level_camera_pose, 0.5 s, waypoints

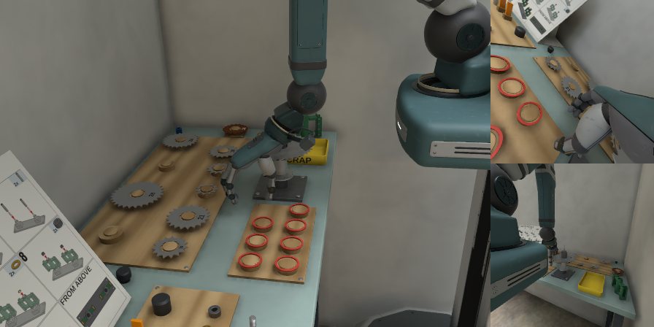R -14 497 867, -1 100 0, -100 -1 -2, 54, tips 15 12 125, 24 81 125, 6 81 126. Base. Camera 533, -2 44 90, 100 5 0
R496624467499600500400499498054t500500500i500500500m500500500 B500500500

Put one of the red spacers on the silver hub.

R497624467498600500400498498054 B407500500
